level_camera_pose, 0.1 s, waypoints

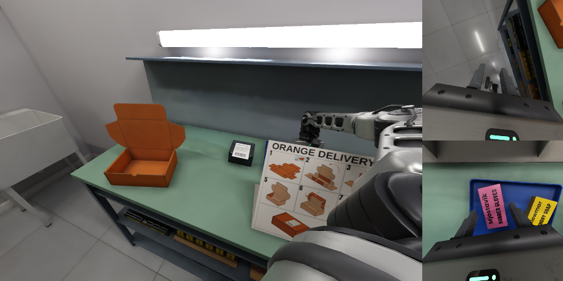R 405 448 457, -1 96 -29, -100 1 8, 70. L -395 247 25, -20 94 27, 80 0 59, 34. Base. Head -37 34. Camera 1372, 0 56 83, 100 0 0
R601612364499596471400501508070 L401562256480594527580500559034 B500500500 E500500

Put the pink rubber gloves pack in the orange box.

R601615364499596471400501506070 L401562256479594526580501560034 E501500
